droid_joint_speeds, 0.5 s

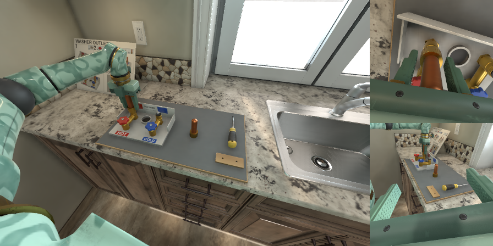R joints 3 40 40 125 -83 100 -90, 340 -293 266, 30 95 -7, 91 -27 31, 110. L joints 90 63 -81 81 -130 112 -9, 515 446 95, 1 0 -100, 16 -99 0, 44. Torso joints 344. Base. Camera 140 31 471, 67 27 -69, 38 -93 0

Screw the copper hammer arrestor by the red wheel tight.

[0.00, 0.00, 0.00, 0.00, 0.00, 0.00, 0.00, 0.00, -0.20, -0.03, 0.30, -0.02, -0.20, 0.17, 2.14, 0.60, 0.000, 0.000, 0.000, 0.000]
